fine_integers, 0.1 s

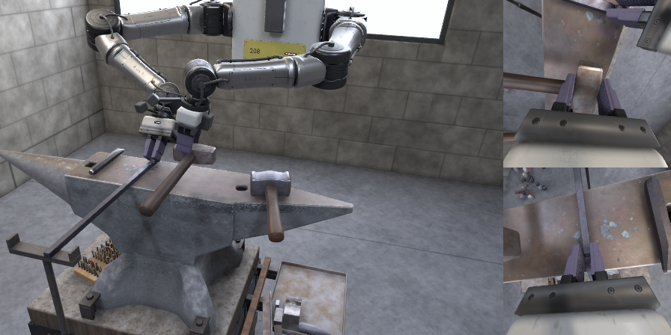R 548 -232 445, 71 -1 -71, -1 -100 0, 14. L 580 -114 509, 0 -21 -98, -100 -3 0, 39. Base. Camera 1429 252 914, -87 -20 -45, -25 97 4
54837,-23239,44460,29010,-171,12002,1373,57990,-11436,50936,21374,-20812,2248,3896,0,0,0

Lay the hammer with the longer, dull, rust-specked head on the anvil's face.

54918,-23194,44445,29022,-150,12033,28,58221,-11234,48353,21465,-20864,2277,2910,3,5,-1
